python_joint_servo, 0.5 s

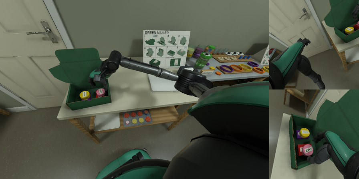R joints 63 42 -60 107 57 -64 17, 526 -64 87, 1 2 -100, 76 65 2, 61, tips 15 8 124, 24 85 126, 7 85 126, -10 40 66, -22 40 59. L joints -12 56 34 131 70 -70 11, 433 329 172, 13 -16 -98, -97 19 -17, 96, tips 16 36 106, 21 -130 107, 4 -130 108, -13 -131 105, -31 -125 83. Torso joints 234. Base. Head -30 42. Camera 130 -41 483, 55 -37 -75, -50 -87 7
right.servo_j([1.092, 0.742, -1.053, 1.867, 0.991, -1.111, 0.292])
right.gripper.move(0.061)
right.move_thumb(0.015, 0.008, 0.124)
right.move_index(0.024, 0.085, 0.126)
right.move_middle(0.007, 0.085, 0.126)
right.move_ring(-0.010, 0.040, 0.066)
right.move_little(-0.022, 0.040, 0.059)
left.servo_j([-0.213, 0.981, 0.588, 2.288, 1.216, -1.222, 0.200])
left.gripper.move(0.096)
left.move_thumb(0.016, 0.036, 0.106)
left.move_index(0.021, -0.130, 0.107)
left.move_middle(0.004, -0.130, 0.108)
left.move_ring(-0.013, -0.131, 0.105)
left.move_little(-0.031, -0.125, 0.083)
torso.move(0.234)
base.move(0.000, 0.000, 0.000)
head.move(-0.524, 0.734)

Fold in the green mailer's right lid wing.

right.servo_j([0.948, 1.113, -0.863, 2.164, 1.089, -0.951, 0.614])
right.move_thumb(0.015, 0.009, 0.124)
right.move_index(0.024, 0.086, 0.126)
right.move_little(-0.021, 0.039, 0.060)
left.servo_j([-0.214, 0.981, 0.586, 2.286, 1.216, -1.220, 0.198])
left.move_thumb(0.015, 0.037, 0.106)
left.move_ring(-0.013, -0.131, 0.104)
left.move_little(-0.030, -0.125, 0.083)
